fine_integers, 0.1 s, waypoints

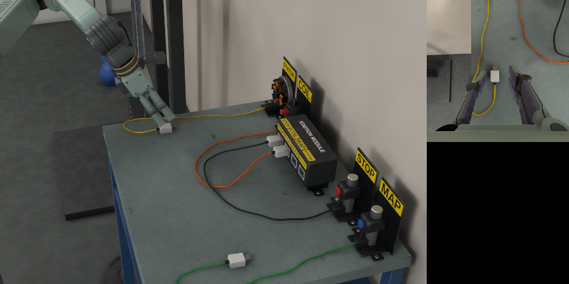R 669 52 68, 47 9 -88, 19 -98 0, 44. Camera 730 -1192 883, 4 80 -59, 100 -5 0
66896,5183,6809,-29854,-2911,-7576,4404

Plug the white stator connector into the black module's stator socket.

65983,5711,5502,-29865,-2918,-7469,4405
